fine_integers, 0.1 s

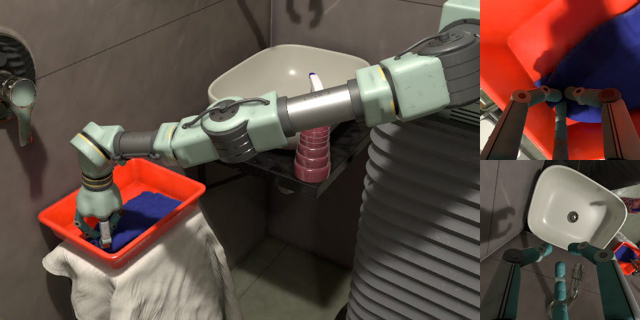R 591 -198 1166, 0 0 -100, 0 100 0, 30, tips 0 -23 147, 20 12 147, -20 12 147. L 604 536 711, 11 4 -99, 4 -100 -4, 8, tips 0 17 139, 7 -2 137, -11 -4 138. Camera -185 1056 1482, 52 -66 -54, -79 -61 -1
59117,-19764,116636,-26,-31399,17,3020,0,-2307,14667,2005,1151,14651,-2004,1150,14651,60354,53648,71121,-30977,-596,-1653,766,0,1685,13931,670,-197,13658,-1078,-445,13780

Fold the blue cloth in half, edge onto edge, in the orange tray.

59122,-19771,116633,-31,-31409,-1,3041,0,-2289,14696,2000,1196,14716,-2000,1195,14716,60229,53641,71223,-30997,-611,-1621,0,0,685,13731,-630,403,13158,422,255,13180
